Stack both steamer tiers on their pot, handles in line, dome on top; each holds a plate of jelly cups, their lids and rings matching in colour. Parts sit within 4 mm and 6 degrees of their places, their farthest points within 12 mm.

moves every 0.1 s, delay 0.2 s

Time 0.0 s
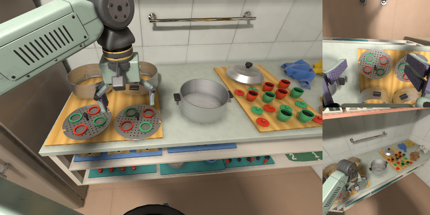C543 R477576333500600500401500489120e419541269

hold
R500497500
R500491500e500491500
R500485500e500484500
R500483500e499482500
R500489500e500487500
R500496500e500495500
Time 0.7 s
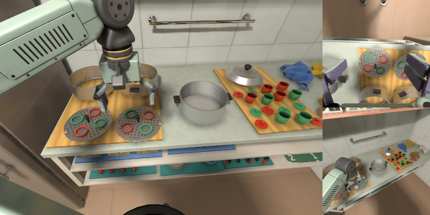C543 R477575333500600500401500489120e419542269

hold
hold
hold
hold
B502497501
B507492503
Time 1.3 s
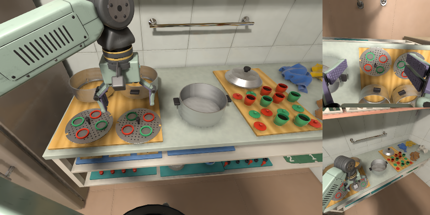C543 R477576333500600500401500489120e419541269

B513485505
B518478507
B523472509
B527468510
B531464511
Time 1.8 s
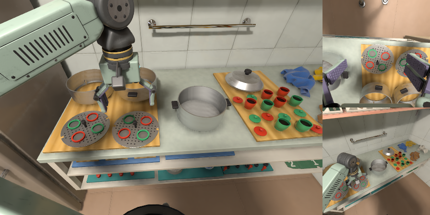C543 R477576333500600500401500489120e418541268

B533461512
B535459513
B533461513
B532462512
B530465512
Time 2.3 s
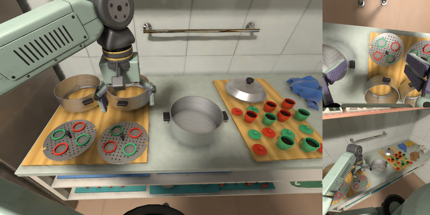C543 R477576333500600500401500489120e417541267

B528468511
B523472509
B519477507
B514483505
B508490503
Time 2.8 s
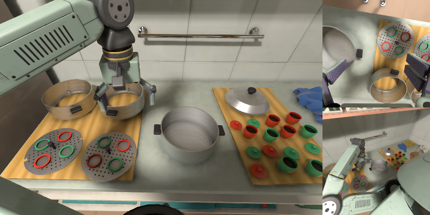C543 R477576333500600500401500489120e418541268

hold
hold
hold
hold
hold
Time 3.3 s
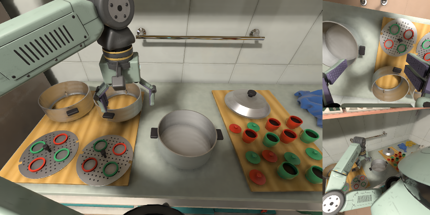C543 R477576333500600500401500489120e419541269

hold
R495502504500498500460
R489505510500496500460
R480510518500492500460
R472513526500488500460
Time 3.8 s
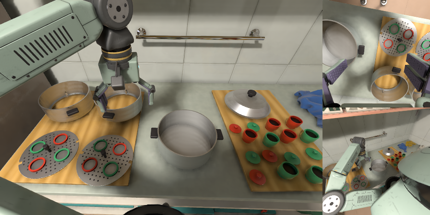C543 R476577334500600500401500487119e419541269

R467516531500486500460
R465517532501486500460
R463517533501485501460
R464517532500486501460e502504512
R465517533501486501460
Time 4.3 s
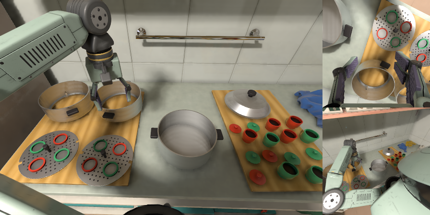C543 R459584349501600500407500464078e418545272

R463517534501485500468
R464517532501485500500
R465518532501486501500
R467519530501487501500
R471522527501488501500
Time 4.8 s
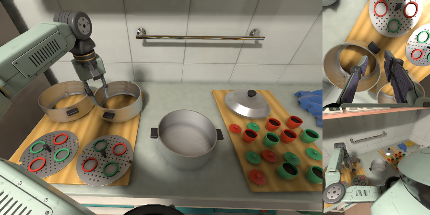C543 R440594367501600499420500440033e419549280

R481520518501492501500
R492515509501496501500
R497509503
hold
hold
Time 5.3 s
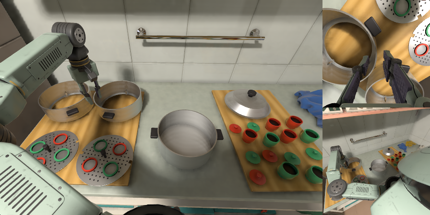C543 R430604377500600500430500429032e420555288

hold
hold
R500508500
R500518500
R500529501
R500532501
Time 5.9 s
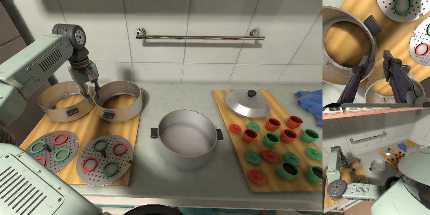C543 R429605377500600500430500429032e420556288

R500527500
R501518499500500500468
R500508500
R500503500
R500501500
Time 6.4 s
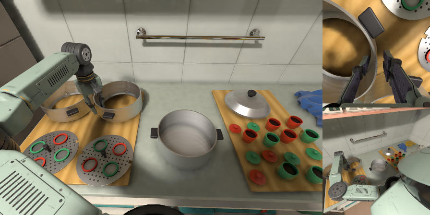C543 R430619377500600500430500429031e418562287

hold
hold
hold
R500492500
R500482500
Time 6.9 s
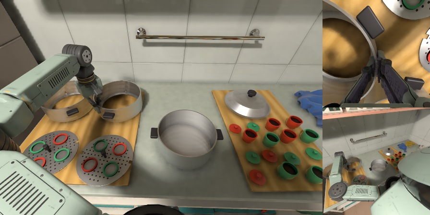C543 R429620377500600500429500429003e418563287

R500466501
R501455501
R503449499501499499500
R507451497501497499500
R519465492501492499500
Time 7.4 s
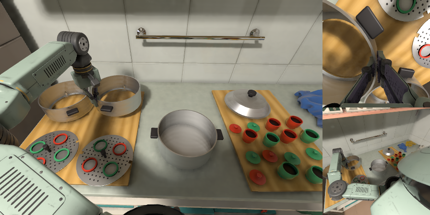C543 R430607377499600499430499429003e420556288

R532478487501487500500
R540488482501484500500
R543495481501483499500
R544499481501482498500e501487490
R544500481500482498500e502489493
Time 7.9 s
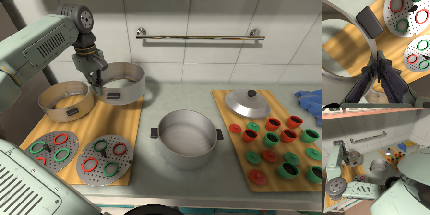C543 R442590371498600500444499417003e422546285

R544500480501482499500e499501498
R545499481501482499500e499503501
R545499481501482499500e500503504
R545499481501482499500e502503507
R546500480501482499500e504500508
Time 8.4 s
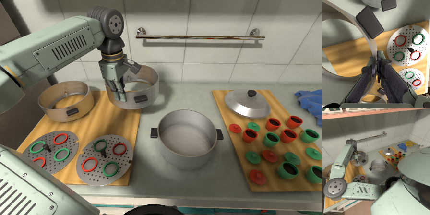C543 R466590361498600500476500403003e423542283

R545499481501482499500e505502512
R544499481501482499500e507499513
R544499481501482499500e509499515
R544499481502482499500e511500518
R545499481502482500500e513503522
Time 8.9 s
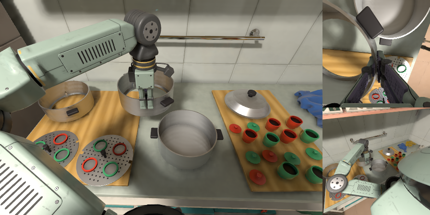C543 R490590350498600500510500401003e426542289

R544498481501482500500e516501524
R544499481501482499500e519500525
R545500481502482499500e522498525
R545500481502482500500e526499527
R545499481501482500500e530499528
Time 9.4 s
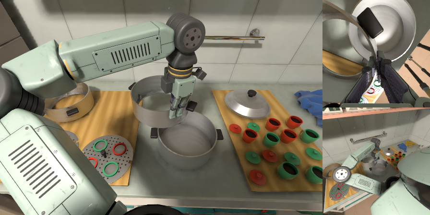C543 R514590340498600500543501410003e435542301

R544499481501483500500e532503530
R543500481502483500500e533500526
R539503483502484500500e533502524
R528506488501488500500e525504518
R516507493501493500500
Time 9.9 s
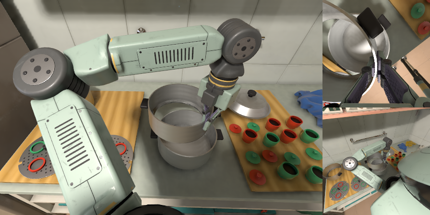C543 R538591329498600501571503430003e451542316

R506505497
R502501499
hold
hold
R499502500500501502500
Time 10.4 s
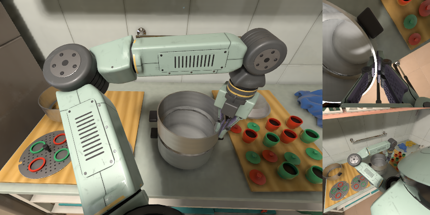C543 R547593325498600502579502439003e458543321

R499506500
R499509500501501502500
R499509500501501502500
R500508500
R500507500500501500520
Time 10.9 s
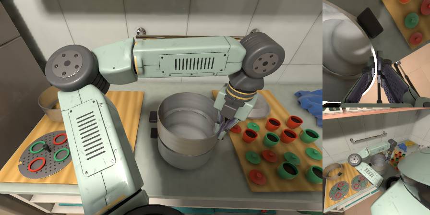C543 R547596325497600501578503438003e458544322

R500504500
hold
R500500500
hold
hold
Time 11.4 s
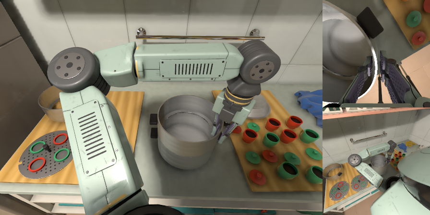C543 R547599325497600501577503437021e458545322

hold
hold
R500493500
R499484500
R493474500
R484469500500500500510
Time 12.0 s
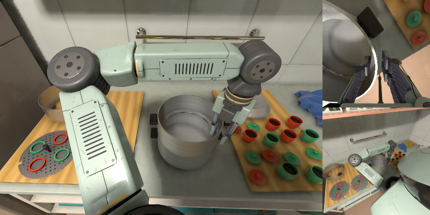C543 R547598325497600501577504437026e459545322

R469476500
R456486500e462509479
R449495500e457517476
R446499500499500500500e456517470
R447501499e457507459
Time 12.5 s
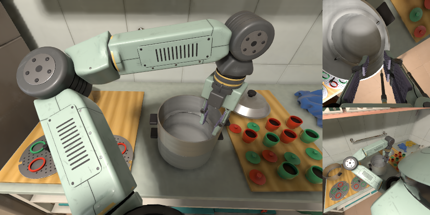C543 R534586326497600502577503437036e448543315

R447501499e461503454
R447500500500500500500e465500450
R447501500e469503450
R448504500e474502449
R448508500499500500500e479500447
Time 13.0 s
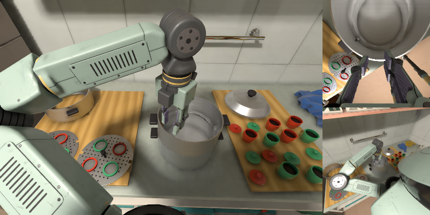C543 R505585326498600501577502437036e425548292

R450514500e483502450
R452520500e487505454
R453525500500501500500e489508457
R455527500e490515464
R455528500500500500500e491520469
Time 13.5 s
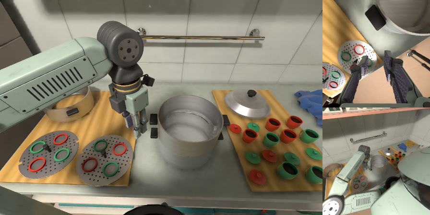C543 R478591326499600500577501437036e414550265

R457528500e496509469
R460529500500500500500e498506472
R465529500
R477525500
R489518500
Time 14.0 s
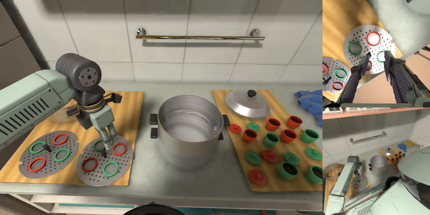C543 R454607326500600500577500436036e410558247

R497509500
hold
hold
hold
R500506500
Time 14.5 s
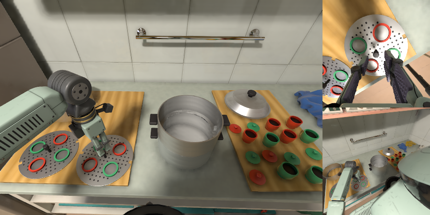C543 R447615326500600500577500436036e409563244

R500514500
R500520500
R500523500
R500520500
R500513500500500500464
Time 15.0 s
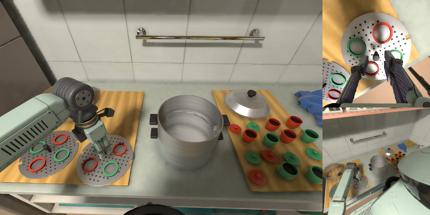C543 R447622326500600500577500436036e409565244

R500507500
R500503500
hold
hold
R500500500
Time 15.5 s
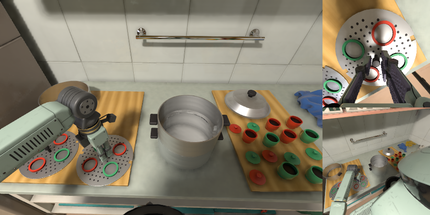C543 R447627326500600500577500436018e408568244

hold
hold
hold
R500493500
R501483501
R505469501
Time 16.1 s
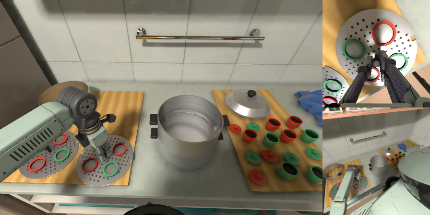C543 R447627326500600500577500436015e408568244

R510458502500499500500
R515452503500498500500
R518452504500497500500
R521451505500497500500
R523454505499498500500
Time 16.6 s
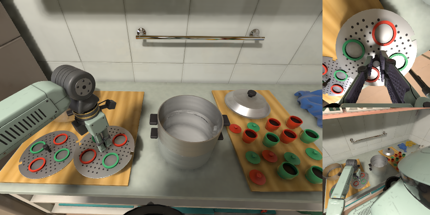C543 R451610326500600500578500437015e410559246

R529459506499498500500
R536465508500497500500
R543477509500497500500
R548487510500497499500e512488538
R550494511500498499500e511497544
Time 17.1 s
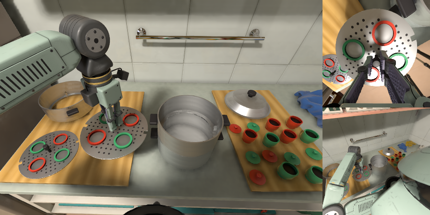C543 R466586330499600500581500441015e416543257

R550496512501498499500e513501547
R551496511501497500500e518500549
R552496511500497500500e523495546
R551497511500498500500e525499547
R550497511500498499500e527501545
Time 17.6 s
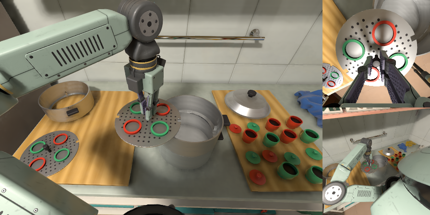C543 R493582335500600500584500446015e424539280

R550498511501498499500e530506546
R547498510501498499500e531502539
R533502507500498499500e523499524
R520504505
R509503502
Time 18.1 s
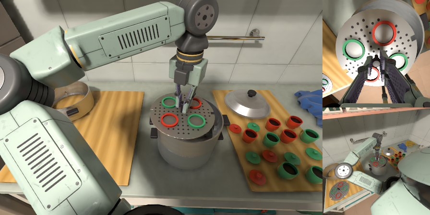C543 R520581341500600500586500449015e440539304

hold
hold
hold
R499506500500500501500
R498512500
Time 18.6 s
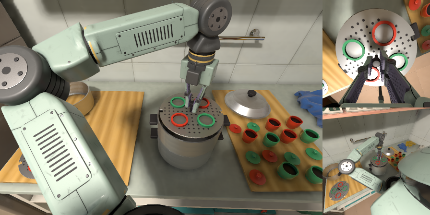C543 R525582342500600500587499450015e443539308

R499517500
R500520500
R500524500
R500528500
R499525500
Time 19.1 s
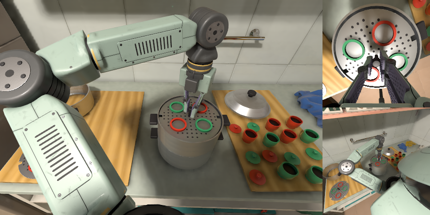C543 R525589342499600500587500450015e442541308

R500518500
R500513500
R500512500
R500512500
R500511500500500500516
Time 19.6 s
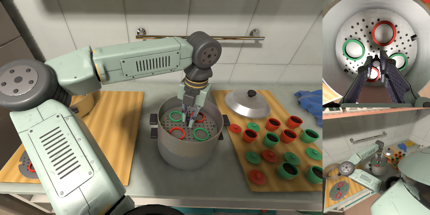C543 R525601342500600500587500450015e441546310

R500506500
hold
hold
hold
hold
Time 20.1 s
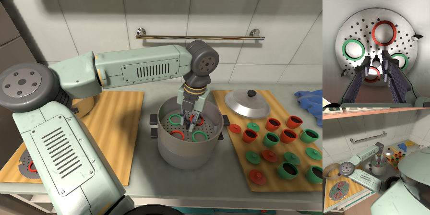C543 R525605342500600500587500450029e440548310

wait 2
R500492500
R500483500
R501469500
R505460500500499500532
R518464500e518492511
